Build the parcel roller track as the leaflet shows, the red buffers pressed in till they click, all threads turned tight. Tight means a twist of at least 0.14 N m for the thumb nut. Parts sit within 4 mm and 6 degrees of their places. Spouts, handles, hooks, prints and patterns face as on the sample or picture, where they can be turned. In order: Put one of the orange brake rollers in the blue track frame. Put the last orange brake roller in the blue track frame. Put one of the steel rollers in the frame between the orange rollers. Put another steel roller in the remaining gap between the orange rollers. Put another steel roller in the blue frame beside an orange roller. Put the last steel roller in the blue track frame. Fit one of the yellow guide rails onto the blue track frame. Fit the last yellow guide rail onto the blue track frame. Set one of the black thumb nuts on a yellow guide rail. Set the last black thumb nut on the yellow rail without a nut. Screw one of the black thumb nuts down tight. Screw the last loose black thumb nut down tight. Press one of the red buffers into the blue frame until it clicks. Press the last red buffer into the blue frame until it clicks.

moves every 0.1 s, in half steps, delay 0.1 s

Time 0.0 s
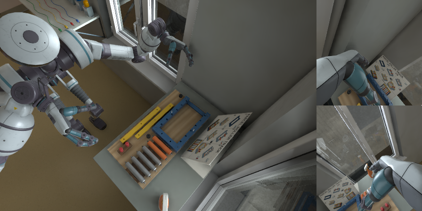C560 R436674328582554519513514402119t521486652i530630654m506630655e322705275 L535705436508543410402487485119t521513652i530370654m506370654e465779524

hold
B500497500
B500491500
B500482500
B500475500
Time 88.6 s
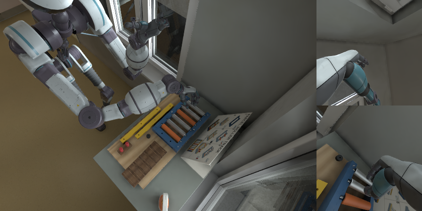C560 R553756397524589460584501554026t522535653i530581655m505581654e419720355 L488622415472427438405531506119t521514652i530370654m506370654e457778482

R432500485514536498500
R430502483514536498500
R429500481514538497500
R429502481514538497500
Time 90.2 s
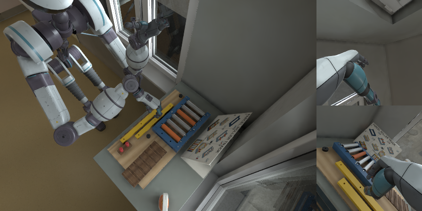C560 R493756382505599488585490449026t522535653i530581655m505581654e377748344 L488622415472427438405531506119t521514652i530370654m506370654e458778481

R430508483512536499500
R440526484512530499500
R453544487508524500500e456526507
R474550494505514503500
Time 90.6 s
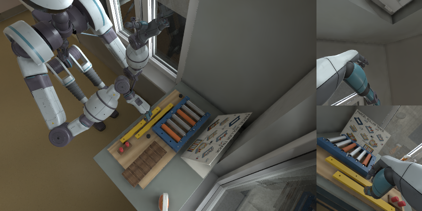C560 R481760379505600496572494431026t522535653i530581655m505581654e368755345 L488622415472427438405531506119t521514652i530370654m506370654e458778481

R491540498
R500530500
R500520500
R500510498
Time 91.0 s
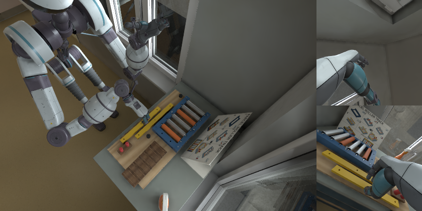C560 R480767379503600496570495429026t522535653i530581655m505581654e365757346 L488622415472427438405531506119t521514652i530370654m506370654e457778481

hold
hold
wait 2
R500510498t500498500i500502500m501503500
R501522496
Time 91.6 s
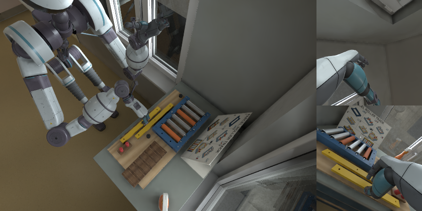C560 R480767378503600496570495429026t522535653i530581655m505581654e365757346 L488622415472427438405531506119t521514652i530370654m506370654e457778481

R500530494
R500530494
R500526498
R498520500e489502499
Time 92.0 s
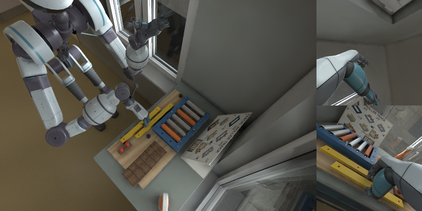C560 R480773377503600496570495429030t521533653i530583655m506584654e362758347 L488622415472427438405531506119t521514652i530370654m506370654e457778481

R495512503
R495510505
R497506505
hold
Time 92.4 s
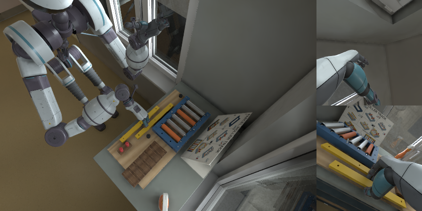C560 R479776378503600496570495429030t521533653i530583655m506584654e361759347 L488622415472427438405531506119t521514652i530370654m506370654e457778481

Rm499499501
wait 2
Rt500504500i500496500m500497500
Rt500505500i500494500m501494500
Rt500505500i500494500m501494500
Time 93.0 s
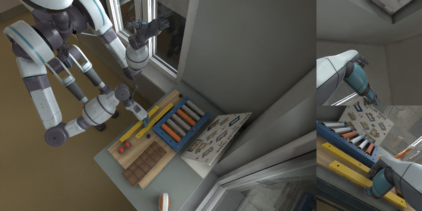C560 R479776378503600496570495429026t521535654i530581655m505581655e361759347 L488622415472427438405531506119t521514652i530370654m506370654e457778481

Rt500504499i500498499m500498499
Rt501512497i500494498m500497498
Rt502520494i500490496m500495497
Rt502521494i500487496m500493497
Rm500492497
R500490500i499487496
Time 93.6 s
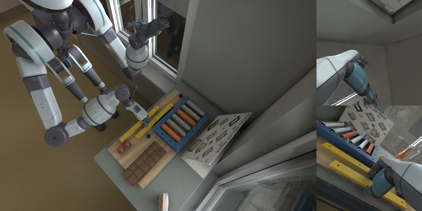C560 R479776378503600496570495429023t522536653i530579654m505580655e361759347 L488622415472427438405531506119t521514652i530370654m506370654e457778481

R500476500
R500454500
R500432500e526478487
R510416499e542470485
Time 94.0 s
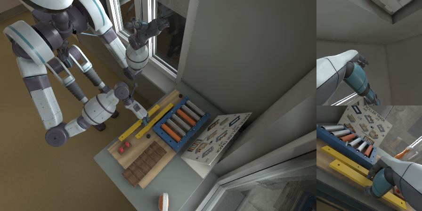C560 R479770378504600496570495429023t522536653i530579654m505580655e362758347 L488622415472427438405531506119t521514652i530370654m506370654e457778481

R528410495500500500500e559466489
R555428490e572468498
R586462482e576470507
R606490477e576474515
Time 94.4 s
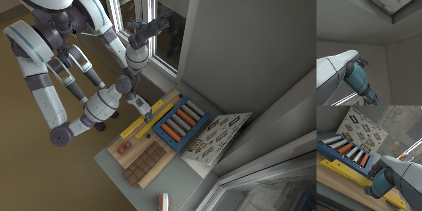C560 R489754376504600497570495429023t522536653i530579654m505580655e377751346 L488622415472427438405531506119t521514652i530370654m506370654e457778481

R611500475e575476520
R611500475e573474520
R610498478e574472522
R610498478e572468525
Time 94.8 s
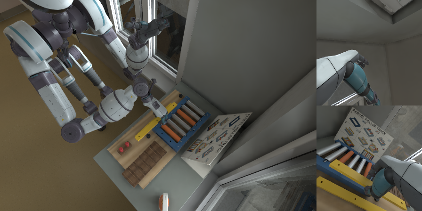C560 R512754371503600497570496429023t522536653i530579654m505580655e393745350 L488622415472427438405531506119t521514652i530370654m506370654e457778481

R612500477e572466529
R611500475e572464531
R611500475e573462533
R611500475e574458537
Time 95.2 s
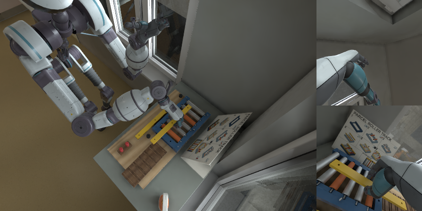C560 R534754367502600497571496429023t522536653i530579654m505580655e408737356 L488622415472427438405531506119t521514652i530370654m506370654e457778481

R611500475e575452541
R604500477e569452542
R590500481t501521494e562454540
R570504484
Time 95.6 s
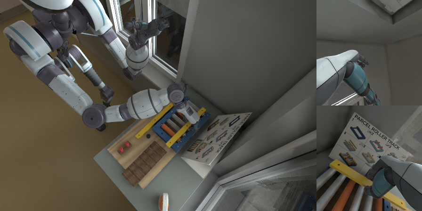C560 R553754363502600497571497429023t522536653i530579654m505580655e420729363 L488622415472427438405531506119t521514652i530370654m506370654e457778481

R546510488
R525516492
R509516496
R501512498
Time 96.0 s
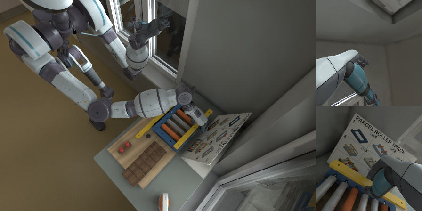C560 R562756361503600497571496429023t522536653i530579654m505580655e428724369 L488622415472427438405531506119t521514652i530370654m506370654e457778481

R500506500
hold
hold
R500500500
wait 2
R500500502
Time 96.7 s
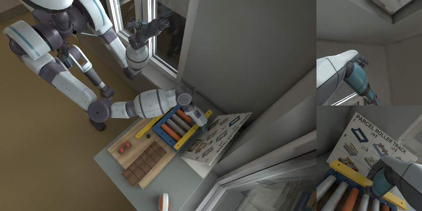C560 R562757361504600496571495429023t522536653i530579654m505580655e427724369 L488622415472427438405531506119t521514652i530370654m506370654e457778481

R503504503499500502500e504490501
R504508507e506486500
R506508507499498502500e506486499
R503510503e503492495
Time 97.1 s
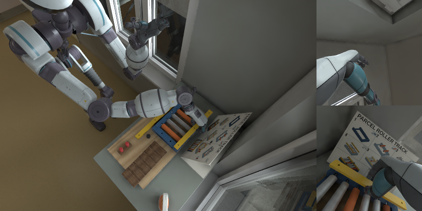C560 R563759362502600496571495430023t522536653i530579654m505580655e428722369 L488622415472427438405531506119t521514652i530370654m506370654e457778481

R500512500e500494494
R498512499
R500510498
R500512500
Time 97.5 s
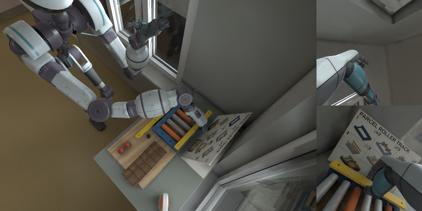C560 R563761362502600496571496430023t522536653i530579654m505580655e428722368 L488622415472427438405531506119t521514652i530370654m506370654e457778481

R500510500
R500512500
R500512500
R500512500
